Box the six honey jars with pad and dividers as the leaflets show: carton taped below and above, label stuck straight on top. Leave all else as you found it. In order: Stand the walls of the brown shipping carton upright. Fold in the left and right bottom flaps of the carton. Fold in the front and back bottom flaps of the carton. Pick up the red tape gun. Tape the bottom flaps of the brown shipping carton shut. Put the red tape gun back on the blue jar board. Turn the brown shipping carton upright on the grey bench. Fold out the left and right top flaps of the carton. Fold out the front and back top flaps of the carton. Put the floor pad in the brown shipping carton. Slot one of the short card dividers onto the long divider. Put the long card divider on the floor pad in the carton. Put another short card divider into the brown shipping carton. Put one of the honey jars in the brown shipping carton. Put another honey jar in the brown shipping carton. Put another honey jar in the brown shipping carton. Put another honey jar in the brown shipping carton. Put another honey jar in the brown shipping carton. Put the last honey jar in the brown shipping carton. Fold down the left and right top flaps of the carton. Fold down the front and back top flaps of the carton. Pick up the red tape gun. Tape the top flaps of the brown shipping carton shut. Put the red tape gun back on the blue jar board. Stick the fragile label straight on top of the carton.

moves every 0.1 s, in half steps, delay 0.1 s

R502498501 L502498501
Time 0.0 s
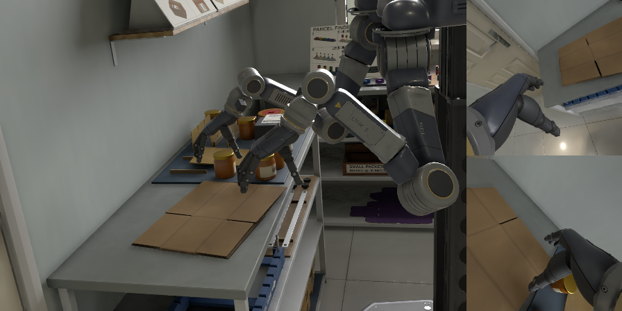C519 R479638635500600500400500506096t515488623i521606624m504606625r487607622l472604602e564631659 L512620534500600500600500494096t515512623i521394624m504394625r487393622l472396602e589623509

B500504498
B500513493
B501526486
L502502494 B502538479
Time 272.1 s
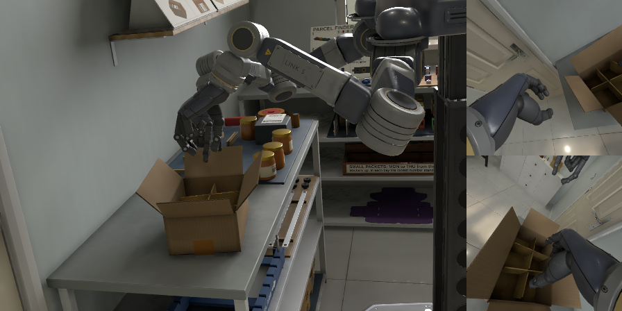C519 R477618587499600491467491406061t515495625i515599626m506544575r490540566l479539560e530598672 L479592521500600500600500495028t515475624i524432625m506432626r490460567l479461560e564576482

R479516488501558498500t500511500i500490500 L502498501
R479516488503556499500t500512500i500492500e494494484
R479516488504556498500t500511500i500489500
R477516491502558497500t500511500i500489500
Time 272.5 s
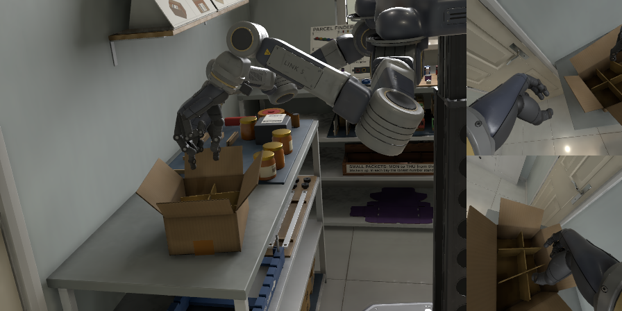C519 R472622584498600494430494429042t515508625i515585626m506544575r490540566l479539560e529598670 L479592521500600500600500495028t515475624i524432625m506432626r490460567l479461560e564576482

R480516491502558497500t500510500i500488500
R480516491504556498500t500509500i500487500
R478516490504556498500t500509500i500487500
R478516490501556498500t500503500i500494500
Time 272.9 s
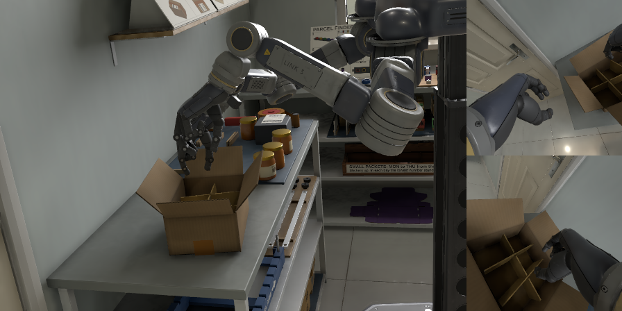C519 R467626582499600497406498466022t515520625i515571626m506544575r490540566l479539560e528596661 L479592521500600500600500495028t515475624i524432625m506432626r490460567l479461560e564576482

R481518489501554498500t500504500i500493500e497480437
R484524491504546498500t500505500i501493500e500480440
R491532496503528499500i501493500e504494462
R499544502500512500500t500506500i501493500
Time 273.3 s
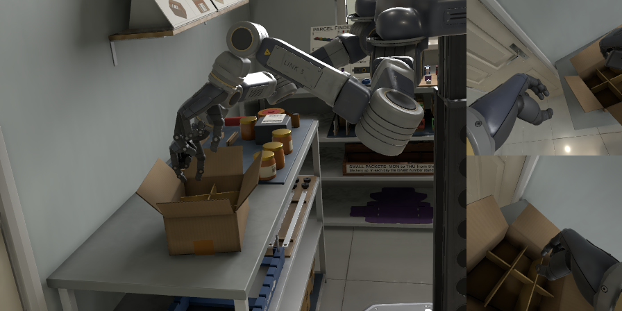C519 R462631580500600499400500505011t515526625i516560626m506544575r490540566l479539560e527593647 L479592521500600500600500495028t515475624i524432625m506432626r490460567l479461560e564576482

R502550504t500506500i501493500
R503550502t500506500
R503550499t500506500i500496499
R501544498t500506500
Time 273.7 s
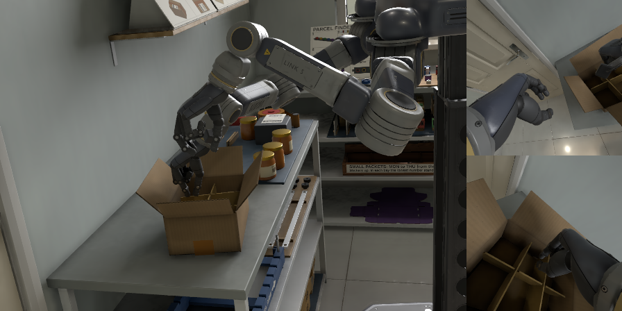C519 R461642580500600500401501510000t515533625i517551626m506544575r490540566l479539560e529596645 L479592521500600500600500495028t515475624i524432625m506432626r490460567l479461560e564576482

R501524491t500506499
R501504484t500507499
R501496481t500505498i501495498m500500499
R501496481m500500497r500501498l500501498
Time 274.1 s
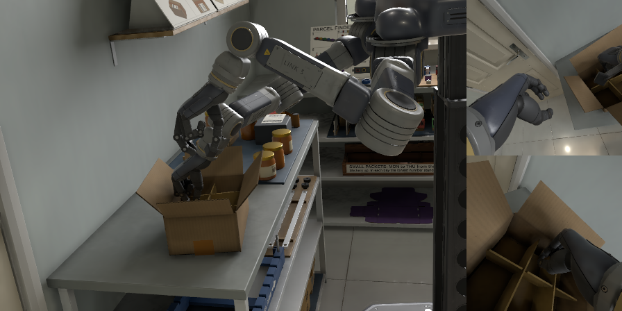C519 R461648577500600500401500510000t515539625i517551626m506544575r490540566l479539560e530598642 L479592521500600500600500495028t515475624i524432625m506432626r490460567l479461560e564576482

R500498483t501504498r500500497l501500497
R502498489m500500497r500500497l501500497
R504498508m500500497r500500497l500500498
R505498525m500500497
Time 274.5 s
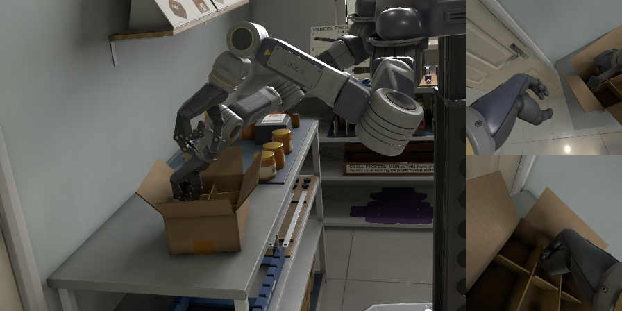C519 R460648573500600500401500510000t515539624i517550625m506544571r490540563l479539557e531596638 L479592521500600500600500495028t515475624i524432625m506432626r490460567l479461560e564576482

R503500534t500504499r500501498l500501499
R505498532i501496499
R505498525e496502524
R504500522
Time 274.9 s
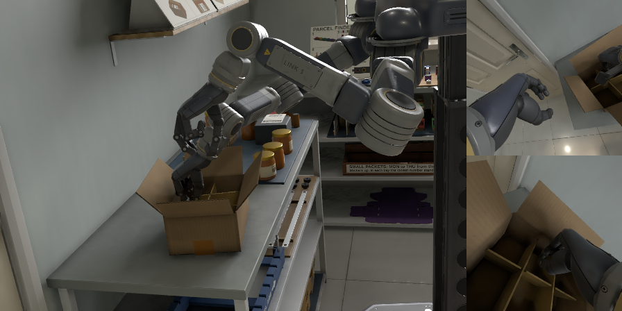C519 R461648579500600499401500510000t515539624i517551625m506544569r490541561l479540555e530599644 L479592521500600500600500495028t515475624i524432625m506432626r490460567l479461560e564576482

R504498522
R505498521
R504498519
R503498521t500504499i500497499
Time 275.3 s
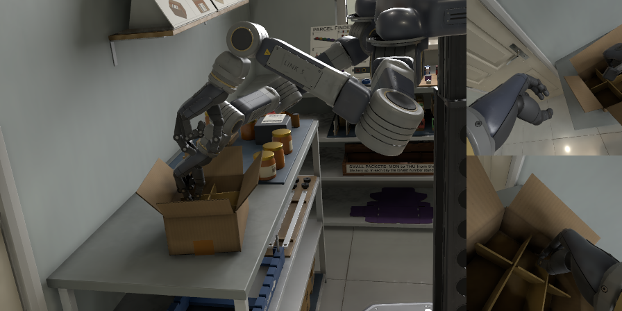C519 R462648584500600499401500510000t515539624i517550625m506544568r490541561l479540555e530600649 L479592521500600500600500495028t515475624i524432625m506432626r490460567l479461560e564576482

R505498521
R503500517
R501500498
R500498483
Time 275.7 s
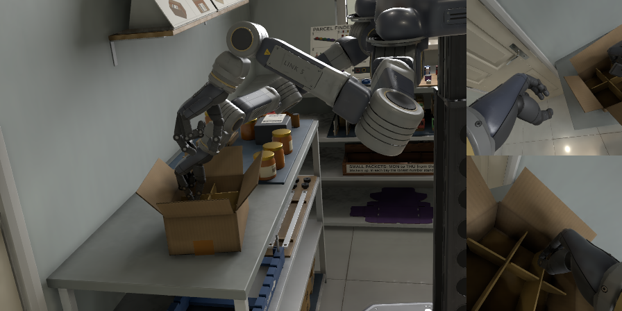C519 R462648587500600499401500510000t515539624i517551625m506544568r490541561l479540555e530601653 L479592521500600500600500495028t515475624i524432625m506432626r490460567l479461560e564576482

R501496474
R501498474
R500498476t501503499
R499488480
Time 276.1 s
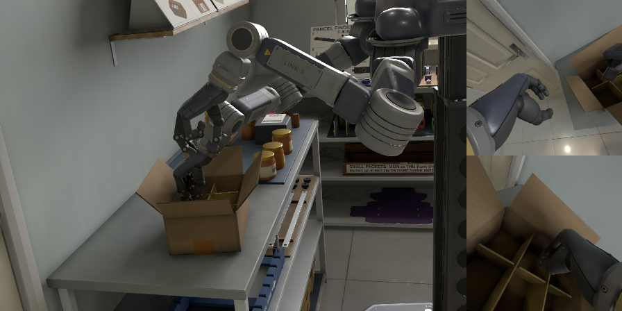C519 R461648582500600500401500510000t515539624i517551625m506544568r490541561l479540555e530600648 L479592521500600500600500495028t515475624i524432625m506432626r490460567l479461560e564576482

R501456491t500500499i500501500m500500502r500500501l500499501
R503426499t500497499i499507500m500500504r500500502l500500502
R503414502t500491500i498515501m500500505l500500503e484460501
R503416502t500495500i499509500r500500502l500500502e484456499
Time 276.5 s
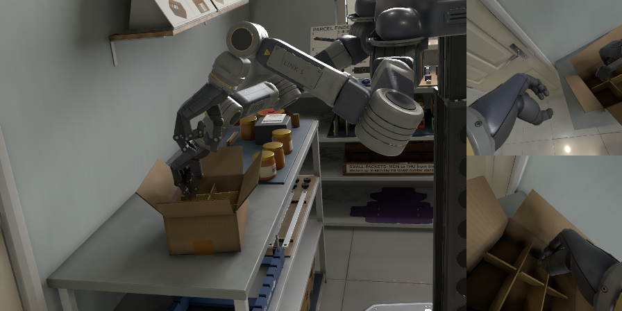C519 R461639579500600499401500510000t515538624i517552625m506544571r490541562l478540556e529596645 L479592521500600500600500495028t515475624i524432625m506432626r490460567l479461560e564576482

R502416501t500490501i499511500r500500502l500500502
R501428503r500500502
R503458502r500500502l501499501
Rt500498500
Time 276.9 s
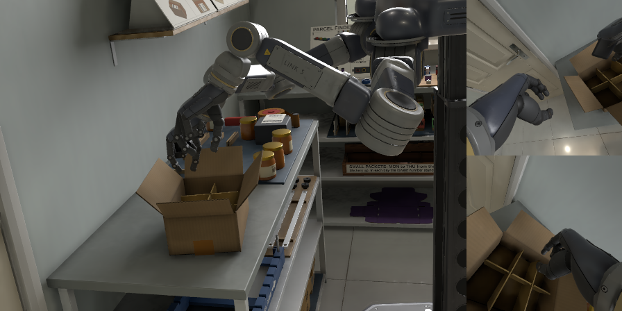C519 R461622579500600499401500510013t515528624i515566626m506544574r490541564l478540559e526587645 L479592521500600500600500495028t515475624i524432625m506432626r490460567l479461560e564576482

Rr500499501
hold
R502510501t500502500i500499500
R501544503t501508498i501493498m500500499r500500499l500500499
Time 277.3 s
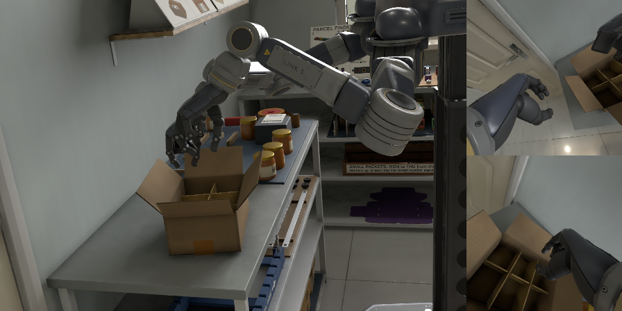C519 R461620580500600499401500510015t515526624i515568626m506544574r490540566l479539559e526587645 L479592521500600500600500495028t515475624i524432625m506432626r490460567l479461560e564576482

R501574506t500505500i500496500m500500501r499500500l500501500
R503586507t500503499i500497499m500499500
R503582507t499497501i499503501m500500501r500500501l500500501e511532505
R503570509t500501500i500499500
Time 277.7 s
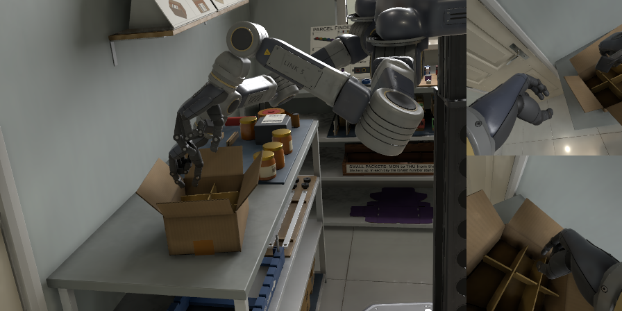C519 R461637580500600500401501510007t515531624i516563625m506543574r490540566l479540559e528594646 L479592521500600500600500495028t515475624i524432625m506432626r490460567l479461560e564576482

R503554514t501508498i501492498m500500498r500500498l500500498
R503536517t500499500i499500500m500500499r500501500l501500500
R504520519t500505499i500496499m500500499r500500499l500500499
R504508522t499496501i499504501m500500501r500500501l500500501
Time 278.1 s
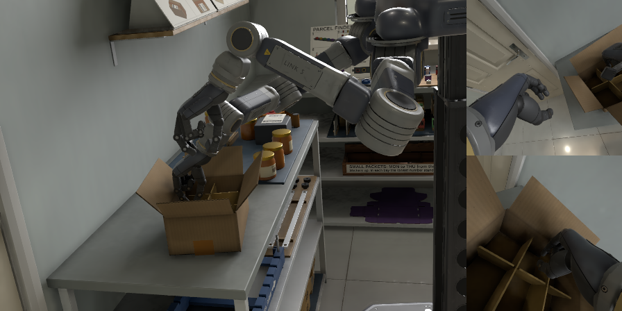C519 R461648583500600500401500510004t515533623i516561625m506544573r490540565l479539559e530599648 L479592521500600500600500495028t515475624i524432625m506432626r490460567l479461560e564576482

R505500525t500506499i501495499m500500499r500500499l500500499
R506498523t500497501i500504501m499500500
R504498519t500502500i500499500m500500501r500500501l501500500
R502498511t500496501i499504501l500500501
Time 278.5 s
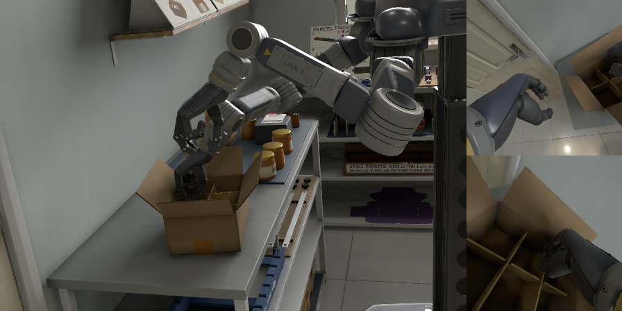C519 R462648588500600499401500510003t515534624i516561625m506544573r490540565l479539558e530602653 L479592521500600500600500495028t515475624i524432625m506432626r490460567l479461560e564576482

R502494504
R503482495
R501466491t500496500i500503500
R501452491
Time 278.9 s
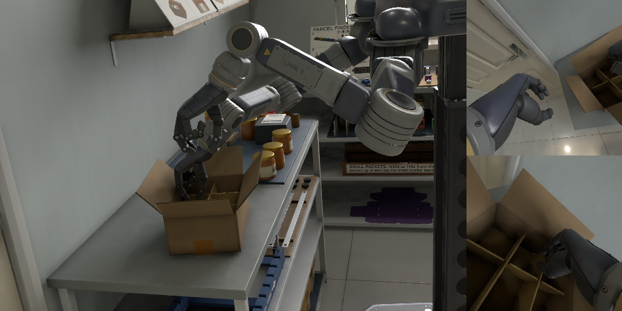C519 R462646588500600500401500510007t515532624i515563625m506544574r490540566l478539559e530601653 L479592521500600500600500495028t515475624i524432625m506432626r490460567l479461560e564576482

R502440494t500494500i500506500e486468493
R502428494
R502422497t500494500i499506500
R502422497t500495500i499505500
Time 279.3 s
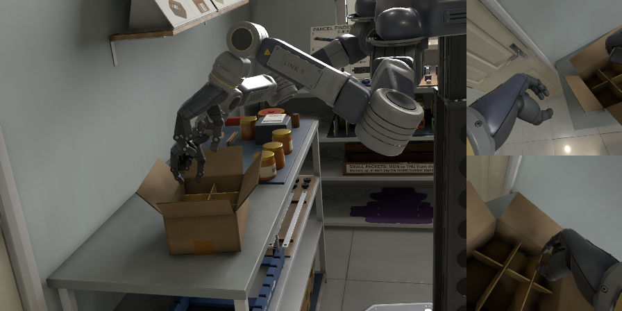C519 R461632586500600499401500510016t515526624i515569625m506544574r490540566l478539559e527595652 L479592521500600500600500495028t515475624i524432625m506432626r490460567l479461560e564576482

R501432498
R503462499i500502500
hold
hold
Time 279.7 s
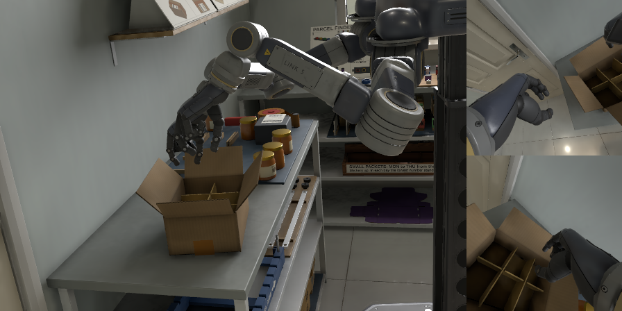C519 R461621585500600500401500510022t515521624i515574625m506544574r490540566l478539559e526589650 L479592521500600500600500495028t515475624i524432625m506432626r490460567l479461560e564576482

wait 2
Li500499500
Ri500499500 Lt500506501i500492502m500505497
Lt500518502i497480502m499518482
Lt500529500i496470500m500525463
Lt500530498i493473497m500517460
Lt500520497i494484496m501503473
